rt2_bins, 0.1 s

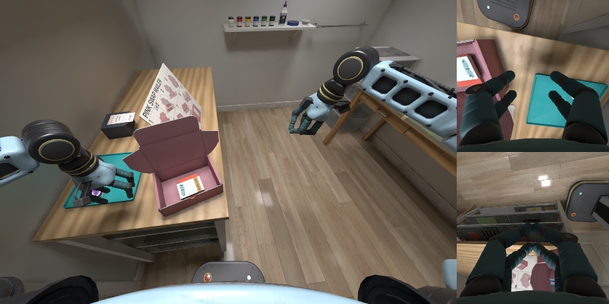R 521 -235 201, 14 21 -97, -99 0 -14, 0, tips 19 -7 130, 19 6 131, -19 6 130, -19 -7 130. L 331 335 119, 0 -1 -100, -28 96 -1, 53, tips 19 34 131, 19 -35 131, -19 -36 131, -19 35 131. Base. Head 0 50. Camera 129 0 550, 64 0 -77, 0 -100 0

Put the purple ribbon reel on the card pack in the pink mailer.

0 128 128 128 128 128 128 255 128 128 128 128 128 128 128 128 128 128 128 128 133 149 128 128 128 122 133 128 129 128 128 126 128 128 127 128 128 130 128 128 128 128 128 128
